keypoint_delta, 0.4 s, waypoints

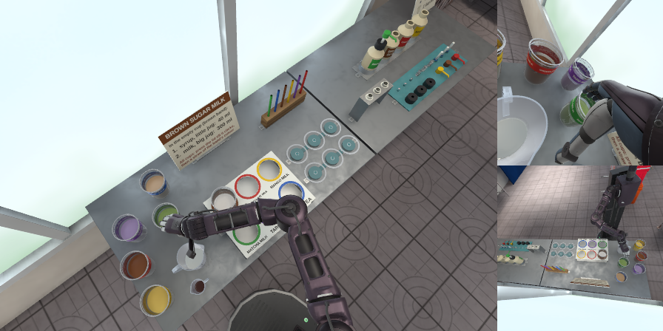R -221 1001 159, 1 100 0, -97 1 25, 81, tips 13 -18 99, 18 97 100, 3 98 101, -11 98 97, -23 94 82. Base. Camera 1186, 2 93 38, 100 -2 0

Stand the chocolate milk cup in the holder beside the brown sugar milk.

R378504404497501495501499509t500500500i500500499m500500500r500500500l499502498 B500500500
